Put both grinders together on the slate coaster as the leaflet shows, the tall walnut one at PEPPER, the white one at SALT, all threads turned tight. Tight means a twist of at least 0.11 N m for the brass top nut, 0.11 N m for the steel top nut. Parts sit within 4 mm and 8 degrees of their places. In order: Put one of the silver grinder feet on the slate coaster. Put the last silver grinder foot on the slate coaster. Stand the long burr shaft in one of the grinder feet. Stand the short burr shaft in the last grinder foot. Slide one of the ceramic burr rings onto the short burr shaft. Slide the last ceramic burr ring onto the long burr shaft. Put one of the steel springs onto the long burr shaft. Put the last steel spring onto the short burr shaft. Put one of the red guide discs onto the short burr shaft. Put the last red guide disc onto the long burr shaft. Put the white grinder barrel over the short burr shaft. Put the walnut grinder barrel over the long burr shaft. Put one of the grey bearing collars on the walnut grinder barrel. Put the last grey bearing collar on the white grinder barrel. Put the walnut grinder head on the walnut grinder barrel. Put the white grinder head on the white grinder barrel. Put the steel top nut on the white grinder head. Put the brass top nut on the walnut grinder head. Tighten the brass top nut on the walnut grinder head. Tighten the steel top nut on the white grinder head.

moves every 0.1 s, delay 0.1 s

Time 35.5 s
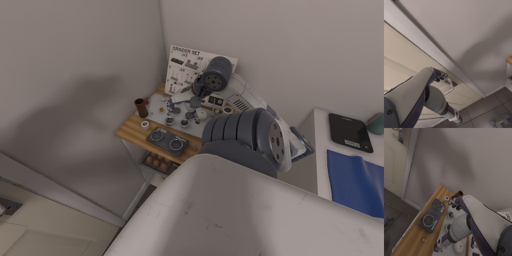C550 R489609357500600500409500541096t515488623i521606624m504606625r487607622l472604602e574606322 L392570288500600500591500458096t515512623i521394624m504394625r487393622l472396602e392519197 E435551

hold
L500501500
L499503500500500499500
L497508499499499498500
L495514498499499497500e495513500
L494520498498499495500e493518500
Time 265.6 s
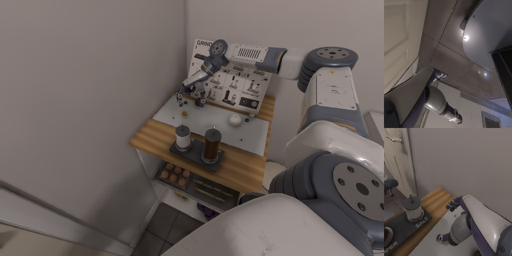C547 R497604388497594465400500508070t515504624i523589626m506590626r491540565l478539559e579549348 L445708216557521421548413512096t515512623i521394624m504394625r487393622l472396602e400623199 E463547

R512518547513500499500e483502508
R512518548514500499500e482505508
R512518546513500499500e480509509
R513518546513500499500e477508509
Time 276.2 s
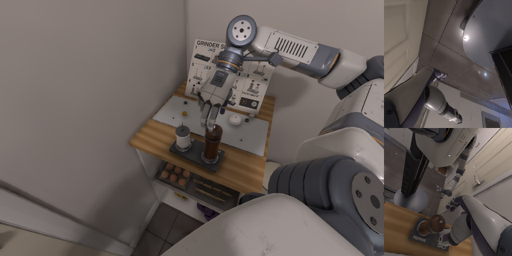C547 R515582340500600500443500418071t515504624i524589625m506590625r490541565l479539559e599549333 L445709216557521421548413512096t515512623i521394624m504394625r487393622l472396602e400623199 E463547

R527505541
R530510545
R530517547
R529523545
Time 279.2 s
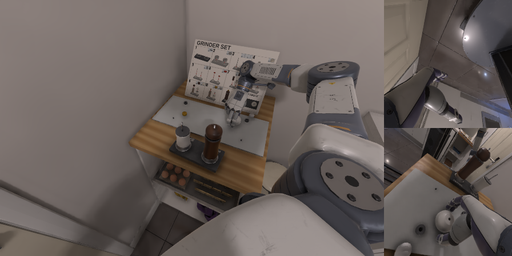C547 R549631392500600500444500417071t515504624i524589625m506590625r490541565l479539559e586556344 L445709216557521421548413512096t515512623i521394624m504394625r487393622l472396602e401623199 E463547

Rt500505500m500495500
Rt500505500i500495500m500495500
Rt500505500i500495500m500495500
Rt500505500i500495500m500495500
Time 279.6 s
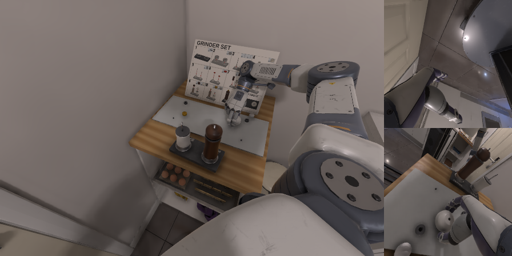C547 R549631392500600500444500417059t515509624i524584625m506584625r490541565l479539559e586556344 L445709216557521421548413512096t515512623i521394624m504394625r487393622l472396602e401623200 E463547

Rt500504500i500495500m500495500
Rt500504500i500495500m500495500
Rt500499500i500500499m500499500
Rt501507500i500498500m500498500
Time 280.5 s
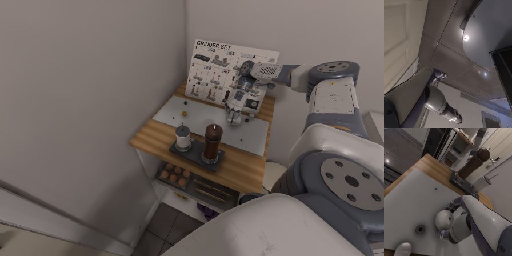C547 R549631392500600500444500417048t515515624i524579625m506578625r490541563l479540558e586556344 L445709216557521421548413512096t515512623i521394624m504394625r487393622l472396602e401623199 E463547

Rr500500497l500500498
Rr500500497l501501498
R499498500
R497484498i499490498r500501497l500501498
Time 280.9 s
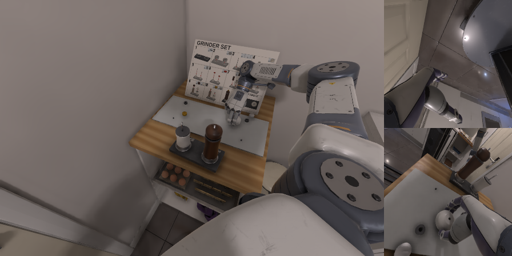C547 R549631392500600500444500417048t515515624i524578626m506578625r490541559l479540554e586556344 L445709216557521421548413512096t515512623i521394624m504394625r487393622l472396602e401623200 E463547

R492469495
R480461487
R468460480r499501499l500501499
R461461476
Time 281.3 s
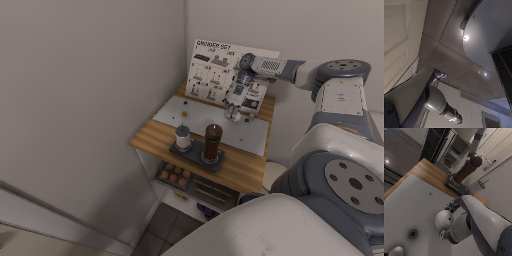C547 R545621389500600500444500417048t515515624i524578625m506577625r491541557l479541552e589554342 L444709216557521421548413512096t515512623i521394624m504394625r487393622l472396602e400623199 E463547

R460462475e502489497
R459465474
R457469473
R455473472
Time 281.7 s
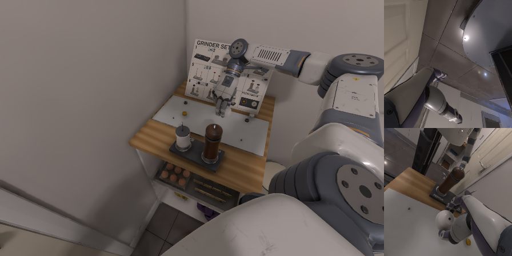C547 R529606379500600501444501417048t515515624i524578625m506577625r490542556l478542552e591550341 L445708216557521421548413512096t515512623i521394624m504394625r487393622l472396602e400623199 E463547

R452476471
R452478470
R452479470e483489510
R452479470e480487511
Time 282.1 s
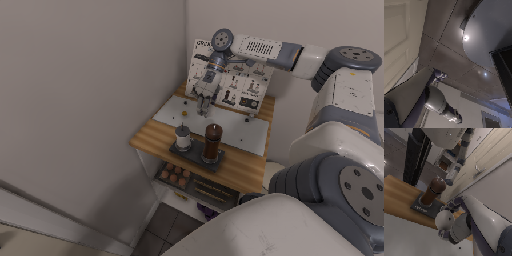C547 R510596367501600501444501417048t515515624i524578625m506577625r490542556l478542552e586547344 L445708216557521421548413512096t515512623i521394624m504394625r487393622l472396602e400623199 E463547

R454483471e476487512
R463495476e479492510
R474506484
R487508492
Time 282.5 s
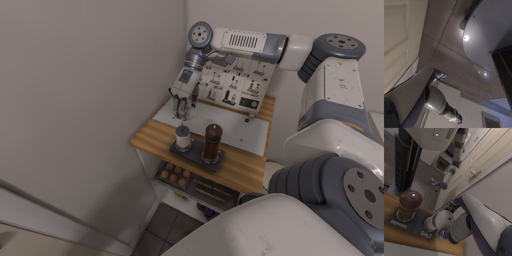C547 R492590356501600501444501417048t515515624i524578625m506577625r490542556l478542552e577542348 L445709216557521421548413512096t515512623i521394624m504394625r487393622l472396602e401623200 E463547

hold
hold
hold
hold
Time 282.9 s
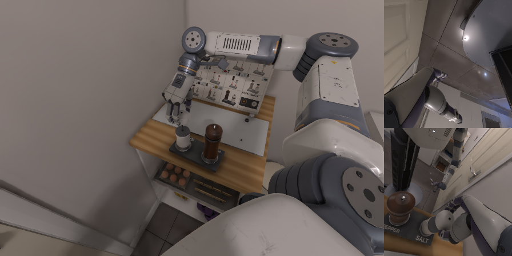C547 R489592354500600500444500417048t515515624i524578625m506577625r490542556l478542552e575542349 L445708216557521421548413512096t515512623i521394624m504394625r487393622l472396602e400623199 E463547

hold
hold
R500501500
R499503500
R499505500
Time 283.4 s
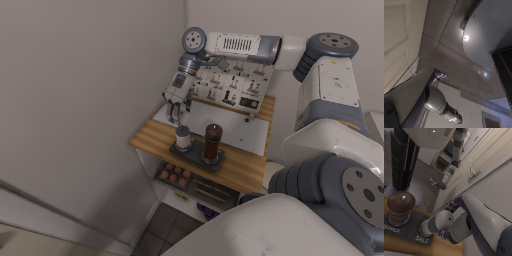C547 R489592354500600500444500417048t515515624i524578625m506577625r490542556l478542552e575543349 L445708216557521421548413512096t515512623i521394624m504394625r487393622l472396602e400623199 E463547

R500505500
R500505500
R500504500
R500504500
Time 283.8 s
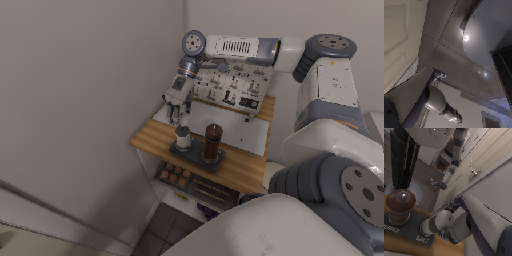C547 R489594354500600500444500417048t515515624i524578625m506577625r490542556l478542552e575543349 L445708216557521421548413512096t515512623i521394624m504394625r487393622l472396602e400623199 E463547

R500504500
R500504500
hold
hold
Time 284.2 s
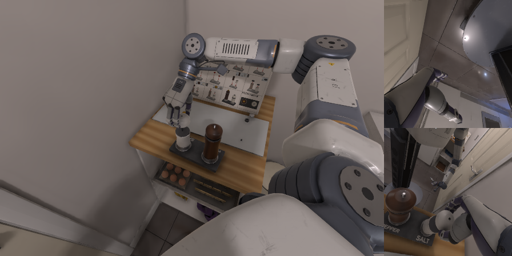C547 R489596354500600500444500417048t515515624i524578625m506577625r490542556l478542552e575544350 L445708216557521421548413512096t515512623i521394624m504394625r487393622l472396602e400623199 E463547

hold
R500512499
R500523499
R501525500
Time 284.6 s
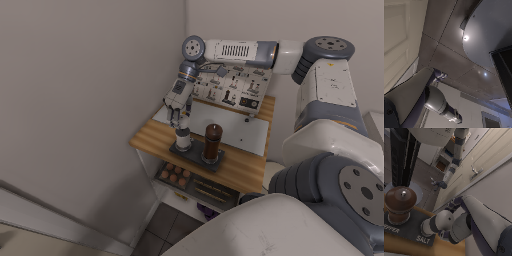C547 R489599354500600500444500417048t515515624i524578625m506577625r490542556l478542552e575544350 L445708216557521421548413512096t515512623i521394624m504394625r487393622l472396602e400623200 E463547

R500517501
R500508500
hold
hold
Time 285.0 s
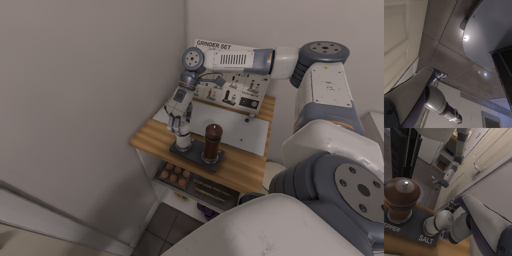C547 R489605354500600500444500417048t515515624i524578625m506577625r490542556l478542552e575547350 L445708216557521421548413512096t515512623i521394624m504394625r487393622l472396602e400623199 E463547

hold
Rt501514498i499493499m500493498r500501500
R500500500t500505500i500498500m500497500
Rt500499500i500501500m500501500r500499500
Rt500497500i500503500m500503500r500499500
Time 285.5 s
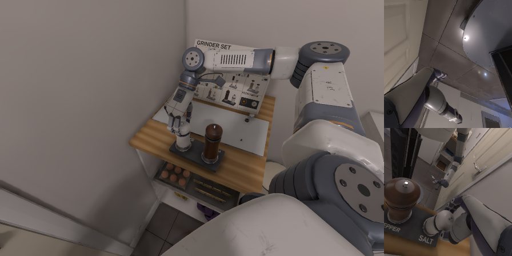C547 R489605354500600500444500417049t515514624i524578625m506578625r490543556l478542551e575547350 L445708216557521421548413512096t515512623i521394624m504394625r487393622l472396602e400623199 E463547

Rt500496500i500505500m500505500
Rt500489500i500511500m500512500r500500503l500499501
Rt500492500i500509500m500509500r500499504l501498505
Rt500495500r500499507
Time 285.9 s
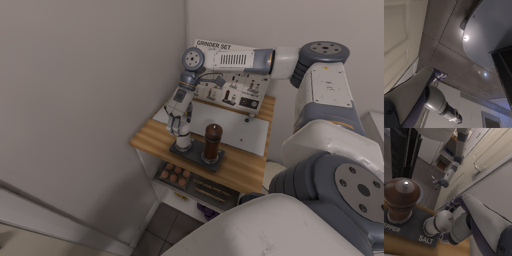C547 R489605354500600500444500417066t515506625i524587626m506587626r490541558l478541552e575547350 L445708216557521421548413512096t515512623i521394624m504394625r487393622l472396602e400623199 E463547

R500498500l500499503
R500486500r500500504l500500502e501493499
R500474500t500501500r500500502l500500502e502489498
R500469500r500500502
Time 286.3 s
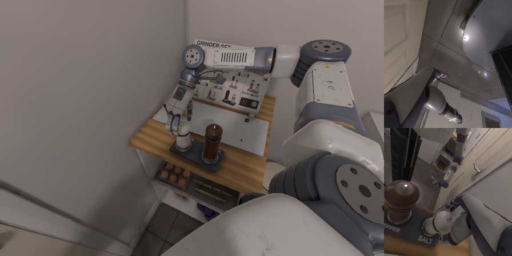C547 R489601354500600500444500417071t515504625i524590625m506589626r490540564l478539557e575546350 L445709216557521421548413512096t515512623i521394624m504394625r487393622l472396602e401623199 E463547

R500473500l500500502
R500484500
R500494500
hold
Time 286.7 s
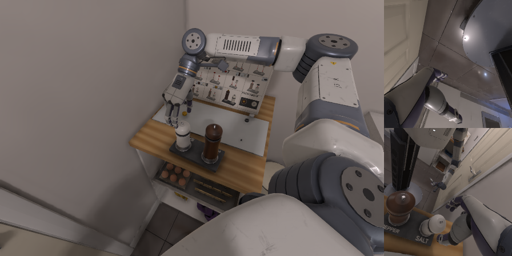C547 R489592354500600500444500417070t515504625i524590625m506589626r490540566l478539559e575543349 L445709216557521421548413512096t515512623i521394624m504394625r487393622l472396602e401623200 E463547

hold
hold
R513500508500504500500t500511500i500488500m500488500
R527500516500509500500
R540500523500512500500t500510500i500488500m500488500
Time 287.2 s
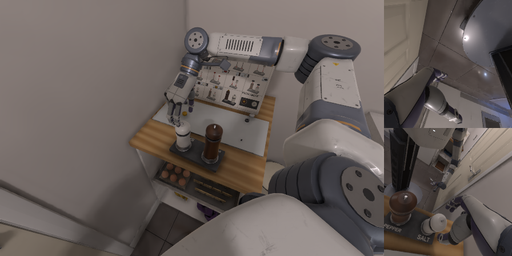C547 R492592356500600500441500419059t515509625i524583626m506583626r490540566l478539559e577543349 L445709216557521421548413512096t515512623i521394624m504394625r487393622l472396602e401623199 E463547

R546501526500513500500t500508500
R548503527500514500500t500502500i500495500m500496500
R547506527500514500500t500503500
R546510527500514500500t500501500i500499500
